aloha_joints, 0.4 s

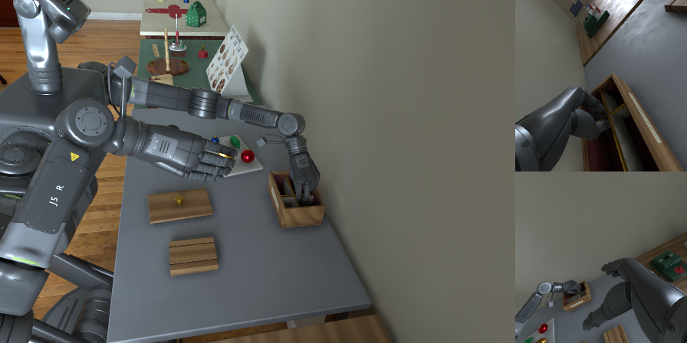R joints 77 72 -25 137 83 -77 110, 388 -191 397, 32 78 -54, 91 -41 -4, 96, tips 15 -12 123, 21 106 124, 4 106 125, -13 107 122, -28 104 102. L joints 76 21 -65 55 89 -62 -54, 648 90 58, 16 2 -99, -26 97 -2, 0, tips 15 -38 124, 24 -51 125, 6 -52 124, -10 -43 56, -22 -42 51. Torso joints 250. Base. Camera 457 -798 782, 5 81 -58, 100 -1 7
[1.327, 0.369, -1.134, 0.964, 1.557, -1.090, -0.940, 0.00, 0.015, -0.038, 0.124, 0.024, -0.051, 0.125, 0.006, -0.052, 0.124, -0.010, -0.043, 0.056, -0.022, -0.042, 0.051, 1.349, 1.260, -0.440, 2.392, 1.452, -1.352, 1.913, 1.00, 0.015, -0.012, 0.123, 0.021, 0.106, 0.124, 0.004, 0.106, 0.125, -0.013, 0.107, 0.122, -0.028, 0.104, 0.102, 0.250, 0.000, 0.000, 0.000]

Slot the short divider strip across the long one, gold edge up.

[1.326, 0.367, -1.135, 0.961, 1.557, -1.090, -0.941, 0.02, 0.015, -0.036, 0.124, 0.025, -0.055, 0.126, 0.006, -0.055, 0.125, -0.010, -0.043, 0.055, -0.022, -0.042, 0.051, 1.350, 1.258, -0.440, 2.391, 1.452, -1.353, 1.912, 1.00, 0.015, -0.012, 0.123, 0.021, 0.106, 0.124, 0.004, 0.106, 0.125, -0.013, 0.107, 0.122, -0.028, 0.104, 0.102, 0.250, 0.000, 0.000, 0.000]
